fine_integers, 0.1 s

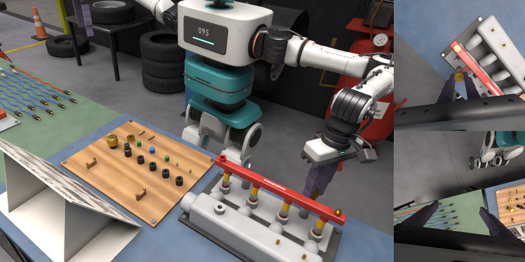R 349 -460 308, 0 0 -100, 26 97 0, 128. L 328 553 114, 0 0 -100, 90 -44 0, 27. Base. Camera 897 636 651, -61 -53 -60, -67 74 4
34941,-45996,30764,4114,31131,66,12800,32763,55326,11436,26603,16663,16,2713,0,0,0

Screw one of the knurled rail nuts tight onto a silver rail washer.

34954,-45993,30765,4113,31131,63,12800,32844,55379,11545,29800,9862,6,13,-3,2,0
